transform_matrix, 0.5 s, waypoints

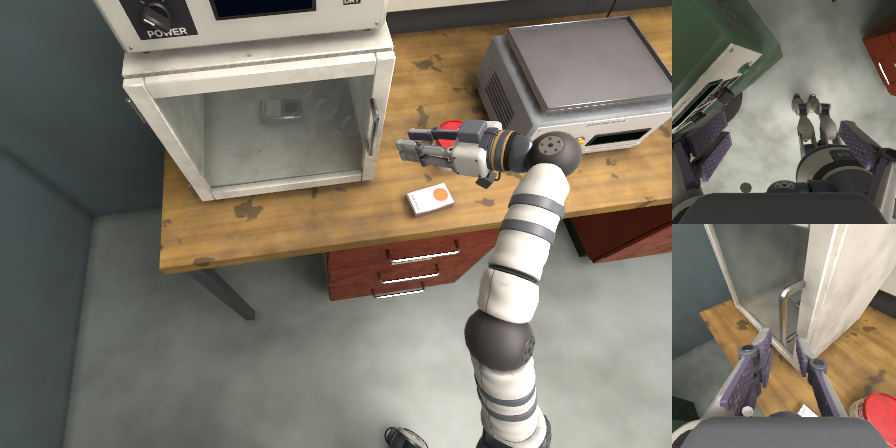R 443 -539 1257, 87 -3 -49, -3 -100 0, 29. L 338 221 1135, 0 0 -100, 0 -100 0, 120. Camera 355 -111 1807, 21 -36 -91, -86 -51 0
right matrix: 0.487 -0.030 0.873 0.443 -0.016 -1.000 -0.025 -0.539 0.873 -0.001 -0.487 1.257; gripper: 0.029
left matrix: 1.000 0.001 0.001 0.338 0.001 -1.000 0.000 0.221 0.001 0.000 -1.000 1.135; gripper: 0.120

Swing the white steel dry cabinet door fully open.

right matrix: 0.453 -0.040 0.890 0.525 -0.019 -0.999 -0.035 -0.541 0.891 -0.001 -0.454 1.217
left matrix: 1.000 0.001 0.001 0.339 0.001 -1.000 -0.001 0.220 0.001 0.001 -1.000 1.134
